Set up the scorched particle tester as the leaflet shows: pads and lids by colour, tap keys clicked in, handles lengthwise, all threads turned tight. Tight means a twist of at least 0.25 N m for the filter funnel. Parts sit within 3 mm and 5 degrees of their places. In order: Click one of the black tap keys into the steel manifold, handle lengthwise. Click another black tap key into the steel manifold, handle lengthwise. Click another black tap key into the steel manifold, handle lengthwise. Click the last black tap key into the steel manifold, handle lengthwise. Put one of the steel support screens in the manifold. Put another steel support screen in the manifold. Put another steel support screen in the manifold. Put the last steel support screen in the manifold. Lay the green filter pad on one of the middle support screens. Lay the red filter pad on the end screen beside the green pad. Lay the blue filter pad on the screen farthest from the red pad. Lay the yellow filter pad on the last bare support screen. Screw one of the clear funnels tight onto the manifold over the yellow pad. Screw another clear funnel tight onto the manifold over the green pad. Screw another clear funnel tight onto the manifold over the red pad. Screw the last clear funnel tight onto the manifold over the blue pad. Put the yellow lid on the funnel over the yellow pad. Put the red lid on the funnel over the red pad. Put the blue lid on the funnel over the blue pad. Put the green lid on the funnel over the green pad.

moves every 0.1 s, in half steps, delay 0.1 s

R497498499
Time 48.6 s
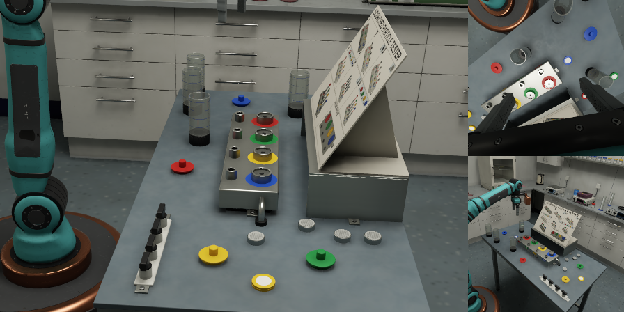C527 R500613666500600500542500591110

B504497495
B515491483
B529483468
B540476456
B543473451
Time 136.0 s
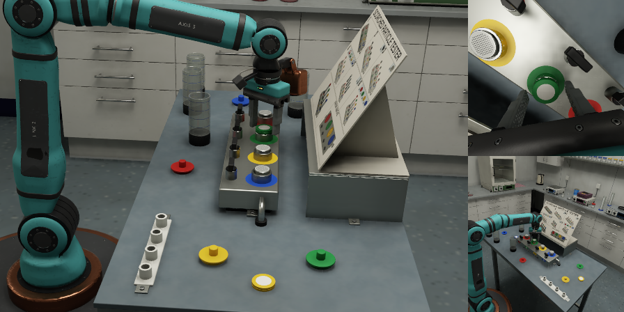C527 R521675625500600500425500566062

R498480501
R498466505
R499454528500502500500
R503450556
R507456589498504501500
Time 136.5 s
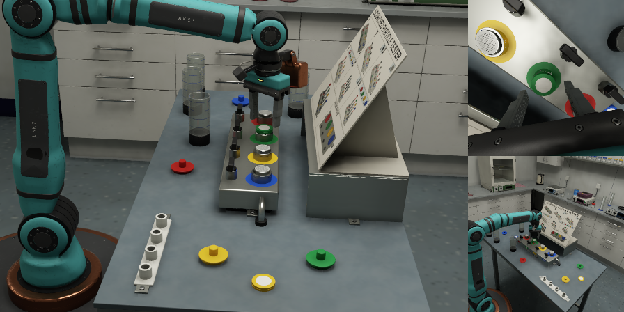C527 R522668629500600500426500567062

R508468610497504503500
R511480624497504503500
R512488627497504503500
R520494627497504503500
R532494623497504503500
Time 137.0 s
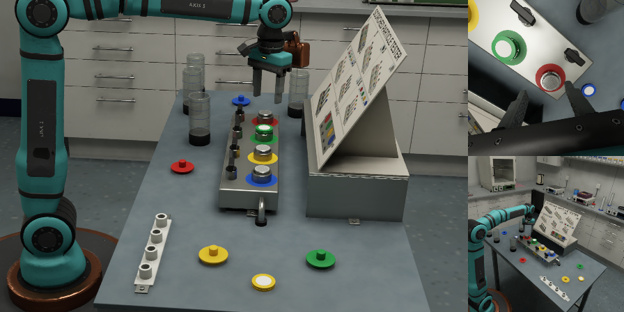C527 R525663655497600497428500569062

R552496613499504503500
R571496602499506503500
R589496581499506504500
R605494562498504505500
R616496539497504503500
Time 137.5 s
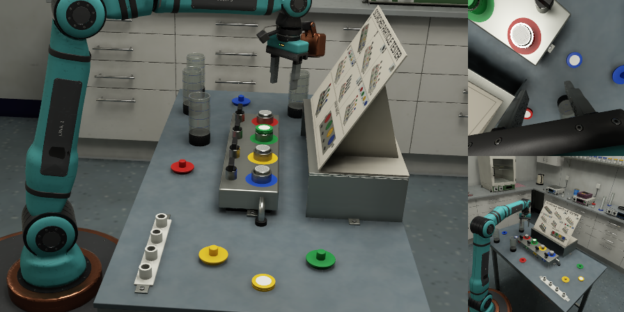C527 R541663677494600495430499572062

R621498524497504503500
R624508513499504503500
R621520505497504503500
R610546498496504501500
R592568494496506501500
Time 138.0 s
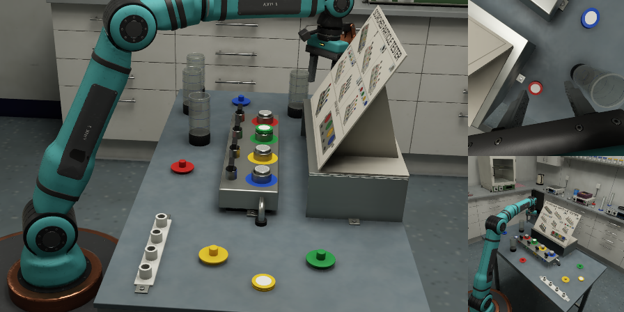C527 R568666680491599493432499574062

R563590492
R537598491499504503500
R512586493
R502562493
R496534495
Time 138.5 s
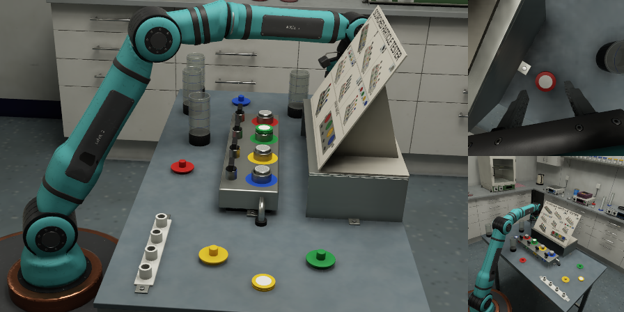C527 R577685679489599492435499576062

hold
hold
hold
hold
R496516499
R493534498
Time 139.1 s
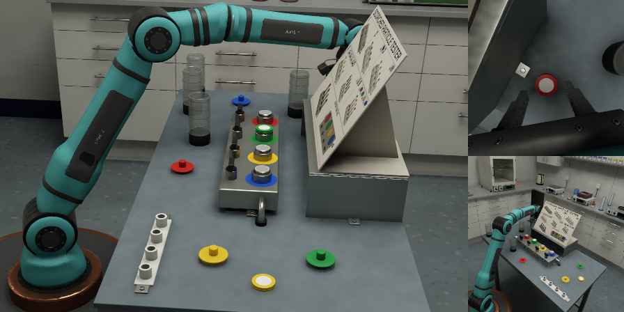C527 R577688679489599492435499576062

R492540496
R492530496
R495514498
hold
hold
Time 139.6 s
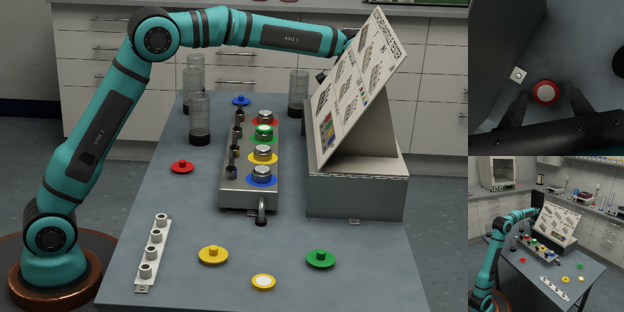C527 R576695678489599492435499576062

hold
R497498499500500500460
R497498499500500500460
R497498499500500500460
R498496501499500498490
R498488501499500498490
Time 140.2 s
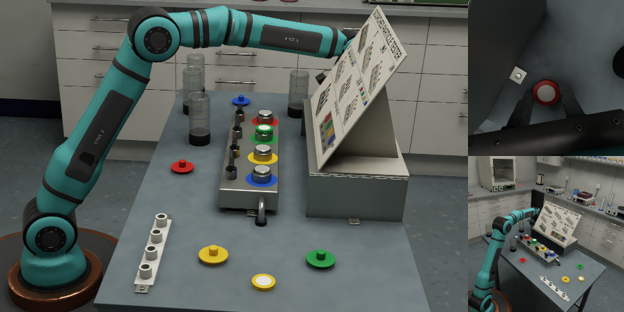C527 R576695678489599492435499576043

R499472503500500500490
R491448505500498500500
R477424508500496500500
R452412509500494500500
R422416509500494500500
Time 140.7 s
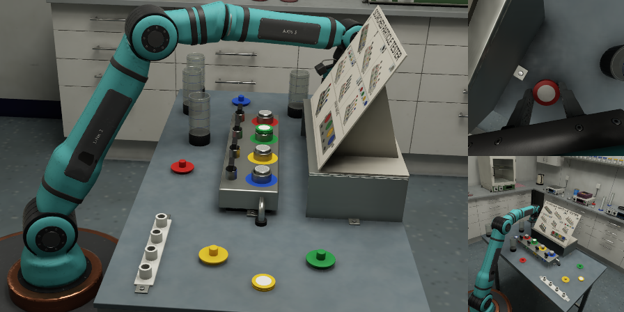C527 R573684679490599491433500574043

R400430506500492500500
R384444504500492500500
R378454493500492500500
R379460478501492502500
R384462457501492502500
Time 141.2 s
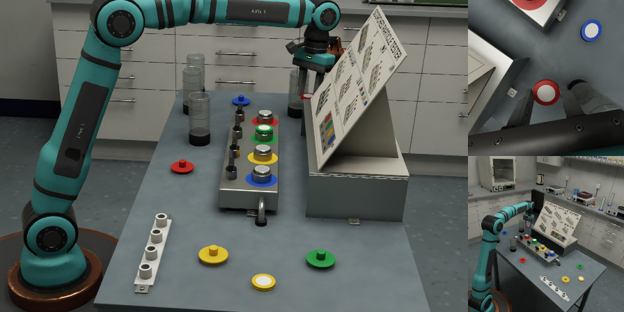C527 R549672679491599491429500570043

R394462436501492502500
R405462420500492500500
R415466407500490500500
R425478406500492500500
R436494412500492500500
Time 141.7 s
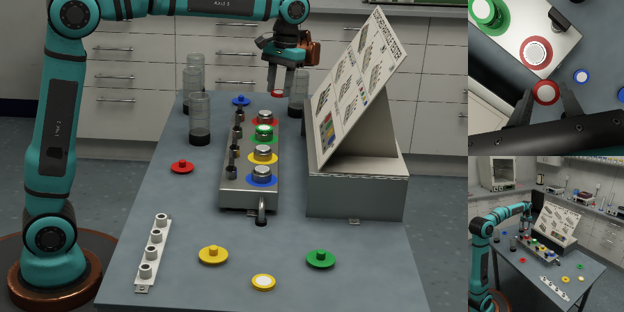C527 R529665661491599491424499565043

R452512432
R470526458
R484528480
hold
R497504497
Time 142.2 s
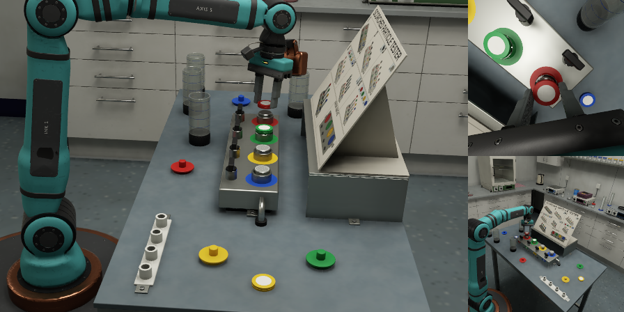C527 R523669652491599490423499563043

hold
R497498499
hold
R496500499
R497506499
R497514499
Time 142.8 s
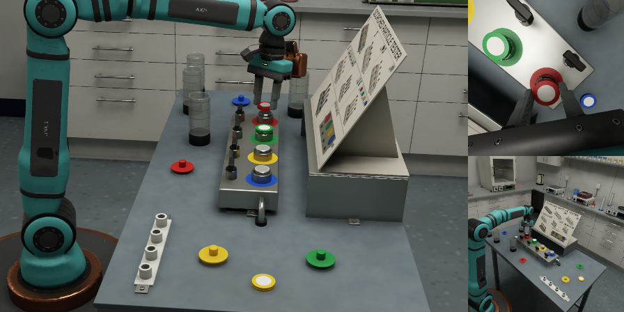C527 R523670652491599490423499563043

R497516499
R497516499
R497514499
R497512499
hold
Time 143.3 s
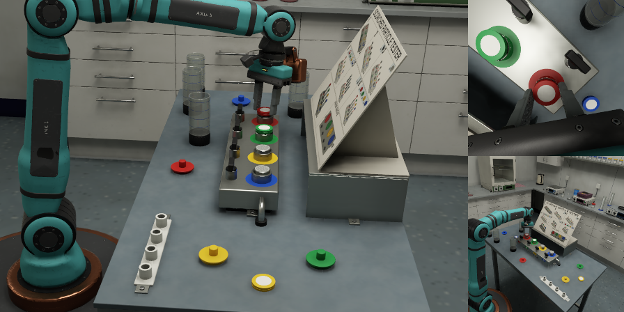C527 R523674652491599490423499563043

hold
hold
R496498501500500500519
hold
hold
R497498499
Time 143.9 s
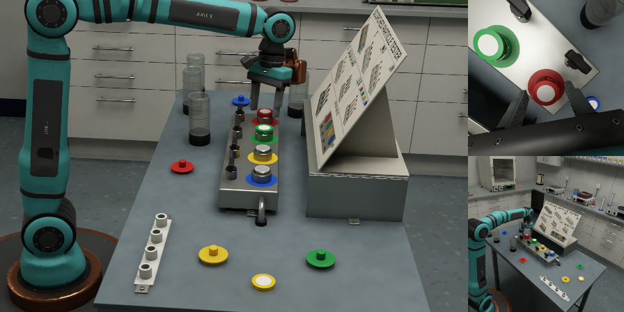C527 R523674652491599490423499563062

R498488501
R499472503500498500500
R498460518502494499500
R496458542503490497500
R492470573505482496500
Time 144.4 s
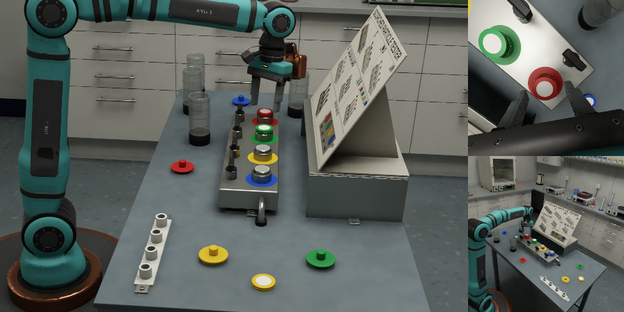C527 R523669655492599491421499561062

R486492601506476494500
R483516617509472495500
R480538620511470494500
R481558607511470494500
R484578585512470493500
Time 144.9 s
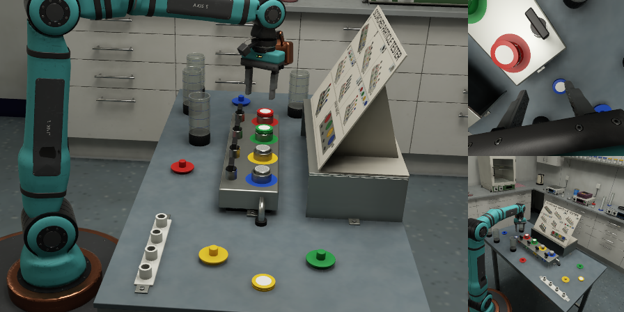C527 R520674678497600495410500543062

R489582557511476496500
R492572531508484497500
R496550512
hold
hold
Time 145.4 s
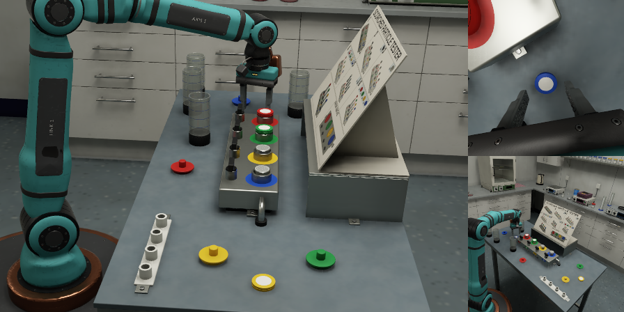C527 R518688686500600500405500533062

hold
hold
R497518499
R497536499
R497542499
R498532501
